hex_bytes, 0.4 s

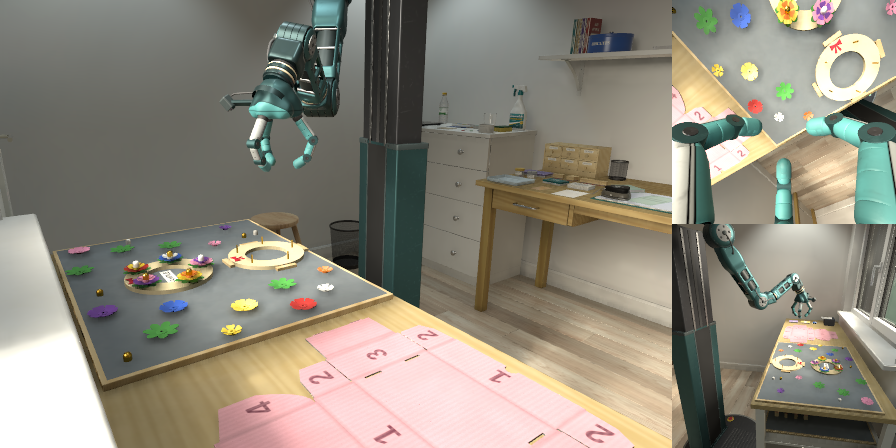R -112 150 924, 1 100 0, 51 0 86, 56, tips 0 -36 142, 32 18 142, -32 18 142. Base. Camera 416, 0 28 96, 100 0 0

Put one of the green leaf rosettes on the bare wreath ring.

7FD7FA8F58008008009E0800800800800800800800800800800800800
